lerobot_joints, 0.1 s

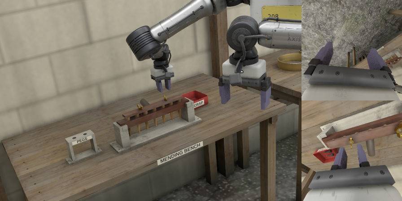R joints 66 36 137 112 -58 -70 141, 21 -594 214, 0 -1 -100, 85 -53 0, 30. L joints 80 15 -81 90 80 -96 73, 528 -1 452, 0 0 -100, 0 -100 0, 94. Torso joints 596. Base. Camera 1373 335 862, -74 -55 -39, -55 82 -13
{"right_j1.pos": 65.6, "right_j2.pos": 35.7, "right_j3.pos": 136.6, "right_j4.pos": 111.5, "right_j5.pos": -58.0, "right_j6.pos": -70.1, "right_j7.pos": 140.7, "right_grip.pos": 32, "left_j1.pos": 80.2, "left_j2.pos": 15.0, "left_j3.pos": -81.1, "left_j4.pos": 89.6, "left_j5.pos": 80.4, "left_j6.pos": -96.2, "left_j7.pos": 73.3, "left_grip.pos": 100, "t1.pos": 595.7, "forward.pos": 0.0, "left.pos": 0.0, "turn_left.pos": 0.0}

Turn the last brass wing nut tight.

{"right_j1.pos": 65.6, "right_j2.pos": 32.5, "right_j3.pos": 128.2, "right_j4.pos": 117.2, "right_j5.pos": -59.9, "right_j6.pos": -79.2, "right_j7.pos": 122.2, "right_grip.pos": 75, "left_j1.pos": 80.2, "left_j2.pos": 15.0, "left_j3.pos": -81.1, "left_j4.pos": 89.5, "left_j5.pos": 80.4, "left_j6.pos": -96.1, "left_j7.pos": 73.3, "left_grip.pos": 100, "t1.pos": 595.8, "forward.pos": 0.0, "left.pos": -0.1, "turn_left.pos": 0.0}
